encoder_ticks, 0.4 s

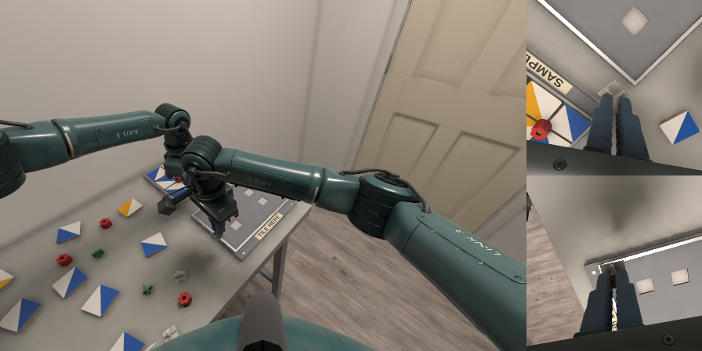R joints 69 -5 -79 75 -114 96 -59, 425 105 120, 0 0 -100, 69 72 0, 6. L joints 87 30 -102 67 -87 76 -63, 571 204 113, 0 1 -100, -98 19 0, 6. Torso joints 487. Base. Head 0 42. Camera 113 0 571, 74 0 -67, 0 -100 0
2829,1989,1150,2901,748,3143,1373,6,3036,2385,884,2814,1054,2918,1327,6,487,0,0,2048,2047,2531

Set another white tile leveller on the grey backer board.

2829,1988,1150,2905,747,3145,1377,0,3038,2391,884,2824,1053,2918,1330,0,487,76,-44,2083,2046,2531
